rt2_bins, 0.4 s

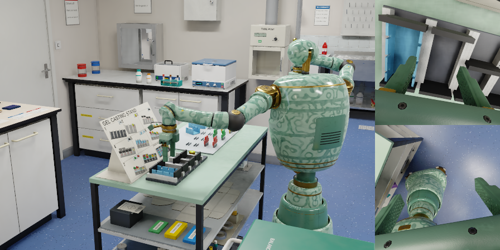R 409 -216 237, 0 0 -100, 0 -100 0, 110. L 22 764 86, 0 2 -100, 69 -72 -1, 64. Base. Camera -1635 1361 741, 89 -37 -28, -38 -92 0

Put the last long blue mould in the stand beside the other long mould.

0 128 128 128 128 128 128 0 192 84 129 127 128 128 84 128 128 128
